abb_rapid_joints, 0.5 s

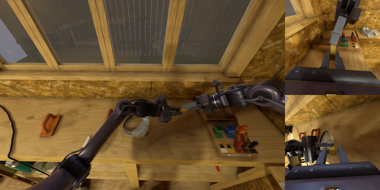R joints 78 81 -80 112 -48 22 122, 502 -226 1214, 31 66 -68, 22 -75 -62, 33. L joints 30 6 -36 89 -54 -16 20, 503 -190 1185, 19 -93 -32, -97 -13 -18, 15. Torso joints 929. Base. Head 0 43. Camera 139 -3 1646, 73 0 -69, 0 -100 0
T_ROB_R: MoveAbsJ [78.4,80.9,-80.1,112.0,-48.0,22.1,122.3], vmax, fine, tool0;
T_ROB_R: g_MoveTo 32.7;
T_ROB_L: MoveAbsJ [30.4,5.6,-35.6,89.1,-54.3,-15.8,20.1], vmax, fine, tool0;
T_ROB_L: g_MoveTo 15.4;
Set_torso [929.4];
Set_base [0.0,0.0,0.0];
Set_head [-0.1,43.0];

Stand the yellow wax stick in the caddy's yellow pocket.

T_ROB_R: MoveAbsJ [78.5,80.7,-80.0,111.9,-48.5,22.0,122.3], vmax, fine, tool0;
T_ROB_R: g_MoveTo 26.5;
T_ROB_L: g_MoveTo 12.7;
Set_base [-0.1,-0.1,0.0];
